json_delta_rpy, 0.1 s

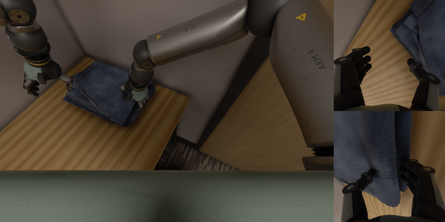R 498 156 868, 17 32 -93, -43 -83 -37, 57, tips 0 -42 146, 23 35 149, 0 32 149, -23 34 149. L 475 435 983, 3 37 -93, 27 -90 -34, 86, tips 0 52 145, 23 -51 147, 0 -51 147, -23 -51 147. Base. Head 0 60. Camera 122 3 1429, 49 0 -87, 0 -100 0

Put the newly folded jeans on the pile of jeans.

{"right": {"position": {"x": -1.0, "y": -0.6, "z": -0.7}, "rotation": {"roll": -0.4, "pitch": 0.2, "yaw": 0.0}, "grip": 0.70, "thumb": {"thumb_x": 0.0, "thumb_y": 3.3, "thumb_z": 0.6}, "index": {"index_x": 0.0, "index_y": -1.6, "index_z": 0.8}, "middle": {"middle_x": 0.0, "middle_y": 2.0, "middle_z": 0.1}, "ring": {"ring_x": 0.0, "ring_y": 4.6, "ring_z": -0.6}}}
